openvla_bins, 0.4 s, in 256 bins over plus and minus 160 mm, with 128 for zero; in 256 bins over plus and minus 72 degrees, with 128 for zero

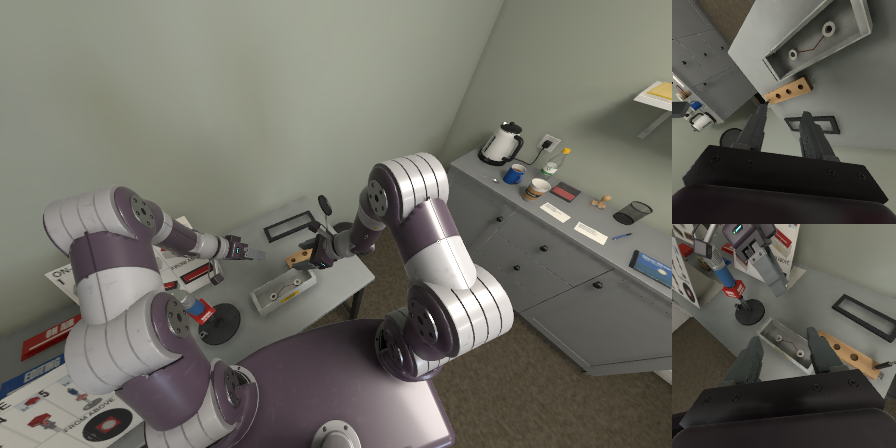R -109 101 698, -78 26 57, 17 -78 60, 62. L -272 107 759, 50 26 83, -87 7 50, 46. Base. Camera 924, 0 -61 -79

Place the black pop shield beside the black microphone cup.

197 97 128 126 141 135 169 171 119 179 102 123 66 126 128 128 128
